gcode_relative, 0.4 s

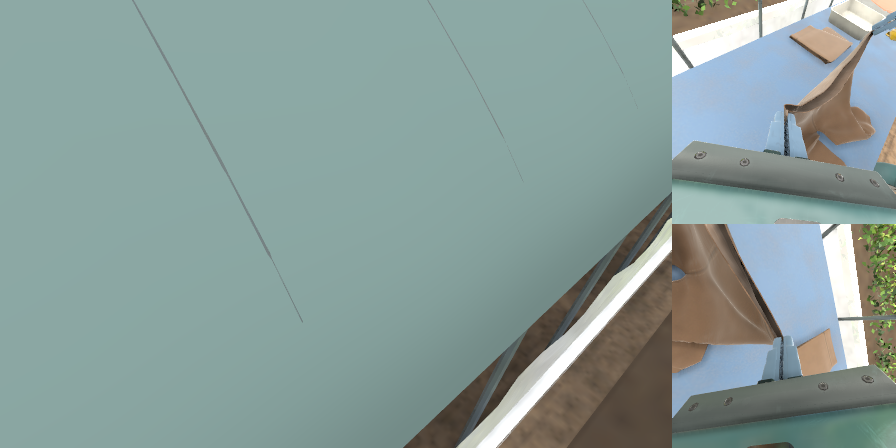R 528 -165 263, 54 15 -83, 84 -10 53, 2. L 525 195 254, 45 -64 -62, -82 -57 -2, 3. Base. Camera 1344 -1074 1065, -57 49 -66, 64 77 2

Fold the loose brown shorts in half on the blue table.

T1 G91 G1 X20.5 Y-0.9 Z-15.3 A-0.7 B-1.4 C0.0 S0.0
T2 G91 G1 X20.0 Y-1.0 Z-15.3 A0.0 B0.0 C3.0 S0.0
